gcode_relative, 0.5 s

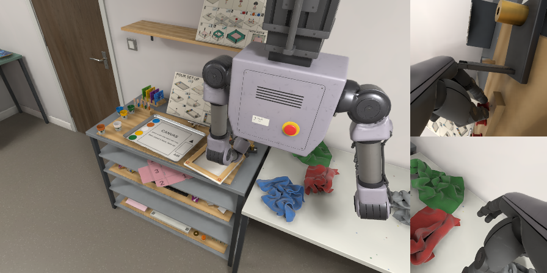R 380 -329 253, -8 0 -100, 100 0 -8, 96, tips 15 -12 123, 26 106 124, 5 106 125, -11 40 66, -27 38 59. L 455 293 42, 25 67 -69, -96 11 -24, 0, tips 13 -34 126, 21 -54 127, 5 -44 66, -12 -42 59, -27 -39 54. Base. Camera -722 -86 1019, 71 34 -61, 44 -90 2

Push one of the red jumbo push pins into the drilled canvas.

T2 G91 G1 X0.0 Y0.0 Z0.0 A0.0 B0.0 C0.0 S9.1
T2 M100 (thumb) 0.7 6.6 -0.9
T2 M100 (index) 1.2 -9.0 -0.6
T2 M100 (middle) 0.0 0.0 2.9
T2 M100 (ring) 0.2 1.5 2.7
T2 M100 (little) 0.2 -0.1 1.9
